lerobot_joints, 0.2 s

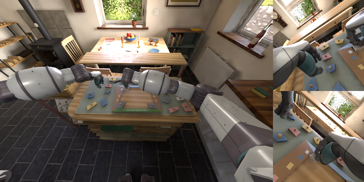R joints 73 22 -80 97 27 -74 65, 719 94 70, 6 -1 -100, 98 19 6, 0, tips 22 47 153, 34 67 154, 9 68 155. L joints 82 65 -87 113 40 -58 65, 685 306 121, 6 0 -100, -100 -3 -6, 27, tips 21 -34 153, 33 -81 155, 9 -82 155. Torso joints 546. Base. Head 0 49. Camera 136 0 662, 66 0 -75, 0 -100 0
{"right_j1.pos": 73.4, "right_j2.pos": 21.8, "right_j3.pos": -79.5, "right_j4.pos": 96.7, "right_j5.pos": 27.0, "right_j6.pos": -74.0, "right_j7.pos": 64.9, "right_grip.pos": 0, "right_thumb_x.pos": 21.9, "right_thumb_y.pos": 46.6, "right_thumb_z.pos": 152.9, "right_index_x.pos": 33.7, "right_index_y.pos": 67.0, "right_index_z.pos": 154.0, "right_middle_x.pos": 8.8, "right_middle_y.pos": 67.7, "right_middle_z.pos": 155.0, "left_j1.pos": 82.2, "left_j2.pos": 64.8, "left_j3.pos": -86.5, "left_j4.pos": 113.1, "left_j5.pos": 39.8, "left_j6.pos": -57.5, "left_j7.pos": 65.2, "left_grip.pos": 22, "left_thumb_x.pos": 21.3, "left_thumb_y.pos": -34.2, "left_thumb_z.pos": 153.4, "left_index_x.pos": 33.5, "left_index_y.pos": -80.9, "left_index_z.pos": 154.5, "left_middle_x.pos": 9.0, "left_middle_y.pos": -81.7, "left_middle_z.pos": 154.7, "t1.pos": 545.9, "forward.pos": 0.0, "left.pos": 0.0, "turn_left.pos": 0.0, "pan.pos": 0.1, "tilt.pos": 48.7}

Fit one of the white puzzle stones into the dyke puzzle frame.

{"right_j1.pos": 73.4, "right_j2.pos": 22.2, "right_j3.pos": -79.6, "right_j4.pos": 96.9, "right_j5.pos": 27.4, "right_j6.pos": -73.2, "right_j7.pos": 63.9, "right_grip.pos": 0, "right_thumb_x.pos": 20.9, "right_thumb_y.pos": 52.2, "right_thumb_z.pos": 151.1, "right_index_x.pos": 33.1, "right_index_y.pos": 66.0, "right_index_z.pos": 153.6, "right_middle_x.pos": 9.3, "right_middle_y.pos": 64.2, "right_middle_z.pos": 153.8, "left_j1.pos": 82.2, "left_j2.pos": 64.8, "left_j3.pos": -86.5, "left_j4.pos": 113.1, "left_j5.pos": 39.7, "left_j6.pos": -57.5, "left_j7.pos": 65.2, "left_grip.pos": 23, "left_thumb_x.pos": 21.5, "left_thumb_y.pos": -34.0, "left_thumb_z.pos": 153.5, "left_index_x.pos": 33.5, "left_index_y.pos": -81.0, "left_index_z.pos": 154.5, "left_middle_x.pos": 9.0, "left_middle_y.pos": -81.1, "left_middle_z.pos": 155.1, "t1.pos": 545.9, "forward.pos": 0.0, "left.pos": 0.0, "turn_left.pos": 0.0, "pan.pos": 0.1, "tilt.pos": 48.6}
